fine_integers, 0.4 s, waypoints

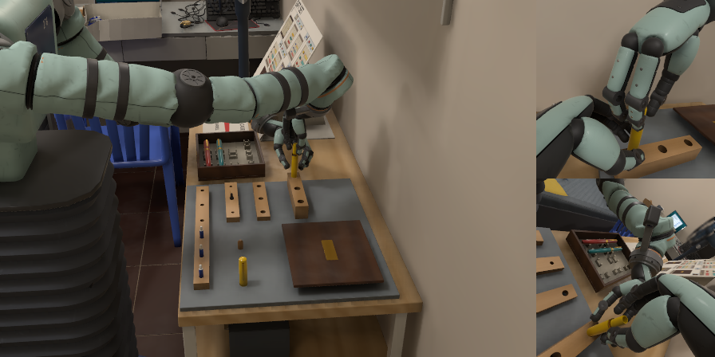R 554 42 109, 1 0 -100, -34 94 0, 16, tips 13 25 104, 20 53 105, 5 53 105. L 552 49 66, -1 -82 -57, -100 1 0, 18, tips 13 -25 104, 20 -54 105, 6 -55 105. Base. Camera 392 -1082 661, 8 87 -48, 100 -9 0
55371,4225,10894,-5431,30876,-9,1588,1252,2478,10444,2010,5309,10517,493,5343,10535,55183,4867,6627,16380,-16465,8511,1756,1256,-2451,10393,1995,-5439,10519,564,-5494,10488,0,0,0

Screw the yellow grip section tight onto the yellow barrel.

55371,4225,10894,-5378,30881,-63,686,1251,2977,10444,2010,4809,10517,493,4843,10535,55257,4829,6624,16399,-16529,8486,1101,1256,-2750,10392,1995,-4939,10519,564,-5094,10488,58,70,-4
